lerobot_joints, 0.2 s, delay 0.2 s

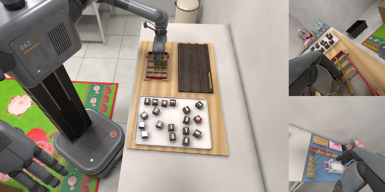R joints 28 76 17 119 -102 102 -148, 461 -258 455, 1 -1 -100, 100 0 1, 96, tips 17 -13 122, 29 106 123, 6 107 125, -18 107 121. L joints -41 52 25 113 101 -70 -81, 308 462 47, 9 -7 -99, -45 89 -10, 0, tips 17 -39 123, 24 -54 124, 6 -53 125, -13 -42 57. Torso joints 711. Camera 731 -229 890, -34 44 -83, 82 57 -3
{"right_j1.pos": 27.7, "right_j2.pos": 76.3, "right_j3.pos": 17.2, "right_j4.pos": 118.9, "right_j5.pos": -102.0, "right_j6.pos": 102.4, "right_j7.pos": -148.4, "right_grip.pos": 100, "right_thumb_x.pos": 16.8, "right_thumb_y.pos": -12.7, "right_thumb_z.pos": 121.9, "right_index_x.pos": 29.1, "right_index_y.pos": 106.0, "right_index_z.pos": 123.5, "right_middle_x.pos": 5.6, "right_middle_y.pos": 107.0, "right_middle_z.pos": 124.6, "right_ring_x.pos": -18.0, "right_ring_y.pos": 106.8, "right_ring_z.pos": 121.1, "left_j1.pos": -40.9, "left_j2.pos": 52.1, "left_j3.pos": 24.7, "left_j4.pos": 113.2, "left_j5.pos": 100.7, "left_j6.pos": -69.6, "left_j7.pos": -81.3, "left_grip.pos": 0, "left_thumb_x.pos": 17.0, "left_thumb_y.pos": -38.9, "left_thumb_z.pos": 123.2, "left_index_x.pos": 24.1, "left_index_y.pos": -53.7, "left_index_z.pos": 124.5, "left_middle_x.pos": 5.6, "left_middle_y.pos": -53.4, "left_middle_z.pos": 124.8, "left_ring_x.pos": -13.5, "left_ring_y.pos": -42.2, "left_ring_z.pos": 57.1, "t1.pos": 711.5}

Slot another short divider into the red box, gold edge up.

{"right_j1.pos": 27.4, "right_j2.pos": 76.2, "right_j3.pos": 17.5, "right_j4.pos": 118.8, "right_j5.pos": -102.0, "right_j6.pos": 102.4, "right_j7.pos": -148.5, "right_grip.pos": 100, "right_thumb_x.pos": 16.8, "right_thumb_y.pos": -12.7, "right_thumb_z.pos": 121.9, "right_index_x.pos": 29.1, "right_index_y.pos": 105.9, "right_index_z.pos": 123.5, "right_middle_x.pos": 5.6, "right_middle_y.pos": 107.0, "right_middle_z.pos": 124.6, "right_ring_x.pos": -18.0, "right_ring_y.pos": 106.8, "right_ring_z.pos": 121.1, "left_j1.pos": -40.2, "left_j2.pos": 51.8, "left_j3.pos": 23.6, "left_j4.pos": 112.1, "left_j5.pos": 100.2, "left_j6.pos": -69.2, "left_j7.pos": -81.9, "left_grip.pos": 0, "left_thumb_x.pos": 18.0, "left_thumb_y.pos": -51.3, "left_thumb_z.pos": 118.8, "left_index_x.pos": 23.2, "left_index_y.pos": -47.5, "left_index_z.pos": 122.5, "left_middle_x.pos": 5.6, "left_middle_y.pos": -48.3, "left_middle_z.pos": 122.5, "left_ring_x.pos": -13.2, "left_ring_y.pos": -41.4, "left_ring_z.pos": 57.5, "t1.pos": 711.5}
